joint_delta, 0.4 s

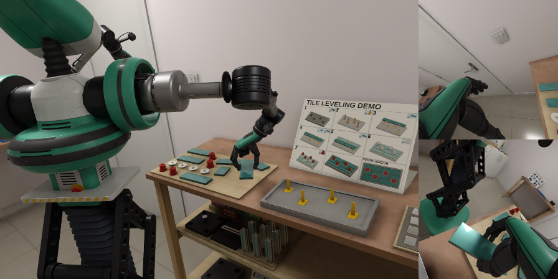R joints 89 100 -114 95 -51 73 70, 266 -454 950, -1 4 -100, 0 100 4, 43, tips 15 15 124, 24 72 125, 6 72 125, -11 42 56, -22 41 51. L joints 86 19 -50 87 48 -106 47, 548 60 1295, 0 0 -100, -100 0 0, 96, tips 15 12 123, 21 -106 124, 4 -106 125, -13 -107 122, -28 -104 102. Torso joints 374. Base. Camera -705 -555 1412, 92 21 -33, 18 -97 -13

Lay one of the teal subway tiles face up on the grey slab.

R473426518337436696228485t501521497i499490498m500490497r500500500l500500500 B500500500
